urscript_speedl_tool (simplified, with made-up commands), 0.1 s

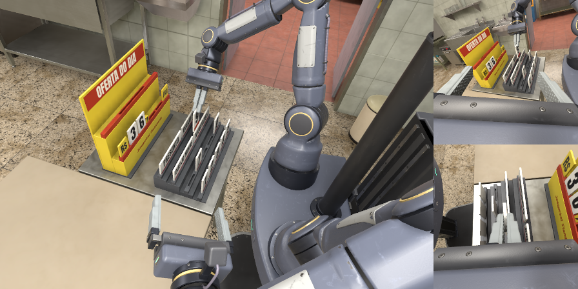R -17 610 717, -21 74 -64, -95 0 31, 4. L -14 462 262, -12 19 97, 93 37 4, 110. Base. Camera 829, 6 73 68, 100 -8 0

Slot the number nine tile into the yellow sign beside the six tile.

right: speedl(in_tool([-0.044, 0.220, -0.035, 0.00, 0.00, 0.00]), a=5)
right: rq_move(255)
left: speedl(in_tool([-0.002, -0.004, 0.004, 0.00, 0.00, 0.00]), a=5)
left: rq_move(0)
set_base([0.000, 0.000, 0.00])
